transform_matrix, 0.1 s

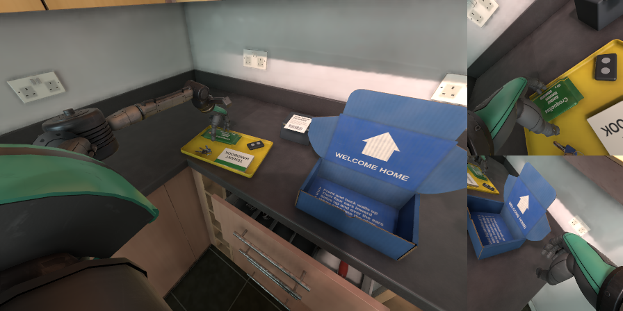R 505 -232 178, 20 16 -97, 78 57 26, 30, tips 15 25 124, 21 69 125, 4 70 126, -13 70 121, -28 72 110. L 561 516 34, -10 -2 -100, -98 -18 10, 86, tips 15 3 125, 24 -99 125, 6 -96 125, -10 -40 66, -22 -39 60. Base. Head 38 37. Camera 96 52 458, 58 50 -64, 62 -78 -4
right matrix: -0.589 0.782 0.203 0.505 0.808 0.568 0.157 -0.232 0.008 0.256 -0.967 0.178; gripper: 0.030; thumb: 0.015 0.025 0.124; index: 0.021 0.069 0.125; middle: 0.004 0.070 0.126; ring: -0.013 0.070 0.121; little: -0.028 0.072 0.110
left matrix: 0.178 -0.979 -0.097 0.561 -0.984 -0.177 -0.017 0.516 -0.001 0.099 -0.995 0.034; gripper: 0.086; thumb: 0.015 0.003 0.125; index: 0.024 -0.099 0.125; middle: 0.006 -0.096 0.125; ring: -0.010 -0.040 0.066; little: -0.022 -0.039 0.060
base: 0.000 0.000 0.000
head: 0.672 0.650

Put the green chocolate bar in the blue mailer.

right matrix: -0.589 0.782 0.201 0.506 0.808 0.568 0.156 -0.231 0.007 0.255 -0.967 0.177
left matrix: 0.178 -0.978 -0.112 0.550 -0.984 -0.177 -0.016 0.515 -0.004 0.113 -0.994 0.031; gripper: 0.085; thumb: 0.015 0.002 0.124; index: 0.024 -0.097 0.125; ring: -0.010 -0.040 0.067; little: -0.021 -0.039 0.060
